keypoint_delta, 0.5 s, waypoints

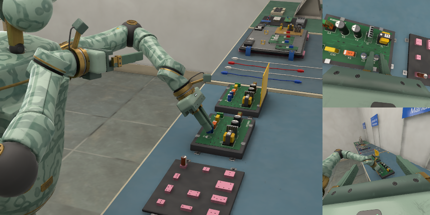R -95 323 1079, 69 6 72, 72 -10 -68, 110. L 157 626 1301, 58 78 -22, -34 -1 -94, 14. Base. Camera 1541, 0 40 92, 100 -1 0

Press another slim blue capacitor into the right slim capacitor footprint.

R500500500 L501507501504501513495500486 B500500500
